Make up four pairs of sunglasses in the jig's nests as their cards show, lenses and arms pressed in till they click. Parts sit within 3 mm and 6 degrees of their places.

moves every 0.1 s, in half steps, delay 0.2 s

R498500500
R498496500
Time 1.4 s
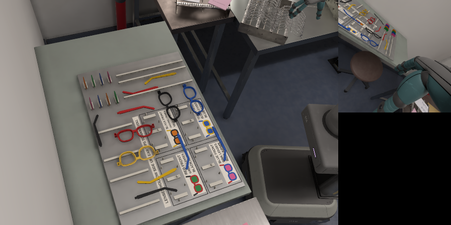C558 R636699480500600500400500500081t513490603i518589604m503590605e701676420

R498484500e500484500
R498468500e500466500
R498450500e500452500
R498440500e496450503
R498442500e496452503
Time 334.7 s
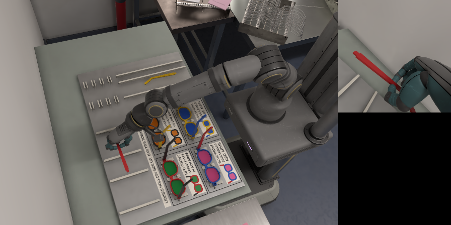C558 R476735363491600496407490465000t515529590i516546592m506537556e577664391

R535384493517502505500
R560400485530502512500
R584422479541502516500
R601456474550502521500
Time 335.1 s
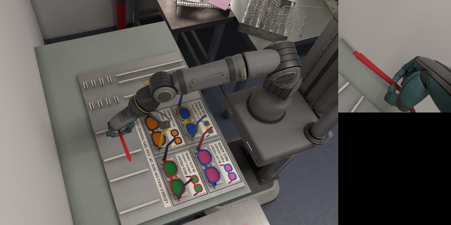C558 R479715362489599502407490464000t515529590i516546592m506537556e583660392

R609490473554502522500e607494473
R613524472556500522500e611512457
R613546472558500521500e615530444
R611558475556502522500
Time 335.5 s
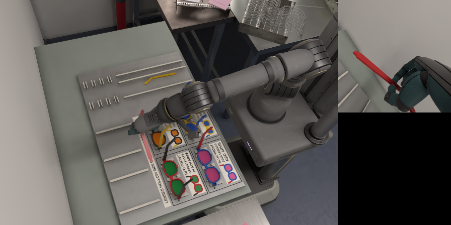C558 R498705358476591533408490462000t515529590i516546592m506537556e606657387

R610566477556502524500
R608570477554502522500
R606572478554502522500
R604572480552502520500
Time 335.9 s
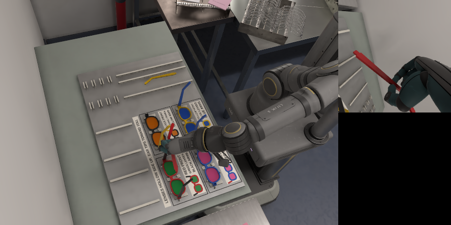C558 R516714355466573559409490460000t515529590i516546592m506537556e621664378

R604574480552502520500
R604574482554502520500e561584478
R601574482552502520500e540566484
R591568484545502517500e518546485
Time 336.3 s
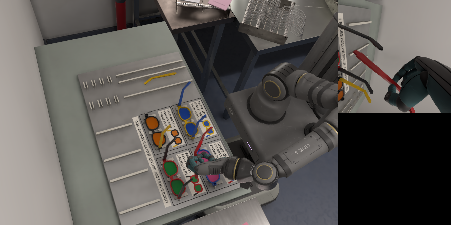C558 R536726351458545579410491457000t515529590i516546592m506537556e638680370

R575560486537502515500e508540485
R549546490526502510500
R526536496515502506500
R510522498
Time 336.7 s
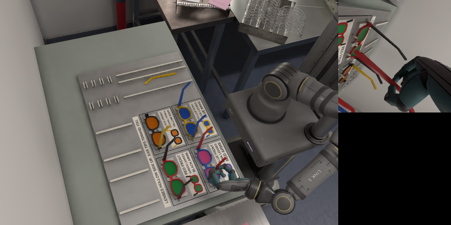C558 R553737348455514588411493456000t515529590i516546592m506537556e644690368

R502516500
hold
hold
hold
